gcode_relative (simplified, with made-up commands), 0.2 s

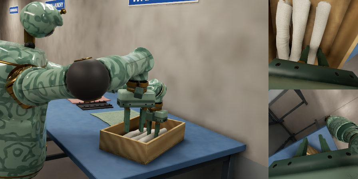R 401 -314 198, 0 1 -100, -100 8 0, 36. L 612 -21 50, 0 0 -100, 58 -82 1, 26. Base. Camera 72 -1122 496, 36 91 -20, 93 -36 6

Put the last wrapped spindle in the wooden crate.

T2 G91 G1 X-2.2 Y3.2 Z-4.3 A-0.3 B0.3 C0.0 S0.1
